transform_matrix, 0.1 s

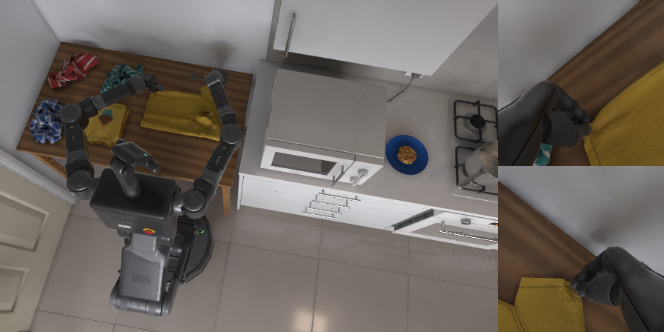R 752 -165 820, -1 0 -100, 100 1 -1, 0, tips 15 52 123, 23 52 126, 5 47 125, -13 47 121, -28 49 109. L 667 140 811, -1 0 -100, -100 0 1, 0, tips 15 -38 125, 21 -51 126, 5 -50 126, -13 -47 122, -28 -49 109. Base. Camera -246 -421 2441, 34 1 -94, 16 -99 5
right matrix: -0.007 1.000 -0.013 0.752 1.000 0.007 -0.002 -0.165 -0.002 -0.013 -1.000 0.820; gripper: 0.000; thumb: 0.015 0.052 0.123; index: 0.023 0.052 0.126; middle: 0.005 0.047 0.125; ring: -0.013 0.047 0.121; little: -0.028 0.049 0.109
left matrix: 0.004 -1.000 -0.011 0.667 -1.000 -0.004 0.000 0.140 0.000 0.011 -1.000 0.811; gripper: 0.000; thumb: 0.015 -0.038 0.125; index: 0.021 -0.051 0.126; middle: 0.005 -0.050 0.126; ring: -0.013 -0.047 0.122; little: -0.028 -0.049 0.109
base: 0.000 0.000 0.000

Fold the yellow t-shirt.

right matrix: -0.006 1.000 -0.002 0.751 1.000 0.006 0.003 -0.166 0.003 -0.002 -1.000 0.827; thumb: 0.020 0.084 0.103; index: 0.019 0.030 0.115; middle: 0.005 0.036 0.119
left matrix: 0.002 -1.000 -0.004 0.666 -1.000 -0.002 0.000 0.140 0.000 0.004 -1.000 0.815; thumb: 0.020 -0.077 0.103; index: 0.019 -0.027 0.114; middle: 0.005 -0.037 0.119; little: -0.028 -0.050 0.109
